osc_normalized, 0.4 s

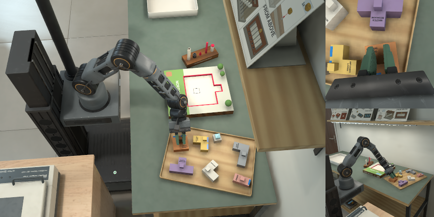R 468 -266 56, 3 -72 -70, -100 -3 0, 18. Base. Camera 378 -943 1485, 1 51 -86, 100 -6 -2

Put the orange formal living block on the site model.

[0.003, 0.001, 0.062, 0.000, 0.000, 0.000, 1.00, 0.000, 0.000, 0.000]
